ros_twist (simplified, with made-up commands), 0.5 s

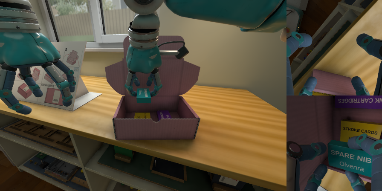R 470 -1 132, 41 0 -91, -65 71 -29, 42, tips 0 -23 122, 33 0 123, 0 32 123, -23 0 121. L 390 209 137, 11 2 -99, 35 93 6, 80, tips 0 47 123, 47 0 123, 0 -47 123, -46 0 123. Base. Head 0 24. Camera 170 0 237, 91 0 -41, 0 -100 0

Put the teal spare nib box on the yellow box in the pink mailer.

right_twist: {linear: {x: 0.018, y: 0.004, z: -0.102}, angular: {x: 0.00, y: 0.00, z: 0.00}}
right_gripper: {position: 0.027}
right_thumb: {thumb_x: 0.000, thumb_y: 0.000, thumb_z: 0.000}
right_index: {index_x: 0.000, index_y: 0.000, index_z: 0.000}
right_middle: {middle_x: 0.000, middle_y: 0.000, middle_z: 0.000}
right_ring: {ring_x: 0.000, ring_y: 0.000, ring_z: 0.000}
left_twist: {linear: {x: 0.000, y: 0.000, z: 0.000}, angular: {x: 0.00, y: 0.00, z: 0.00}}
left_gripper: {position: 0.080}
left_thumb: {thumb_x: 0.000, thumb_y: 0.000, thumb_z: 0.000}
left_index: {index_x: 0.000, index_y: 0.000, index_z: 0.000}
left_middle: {middle_x: 0.000, middle_y: 0.000, middle_z: 0.000}
left_ring: {ring_x: 0.000, ring_y: 0.000, ring_z: 0.000}
cmd_vel: {linear: {x: 0.000, y: 0.000}, angular: {z: 0.000}}
head: {pan: 0.00, tilt: 0.00}
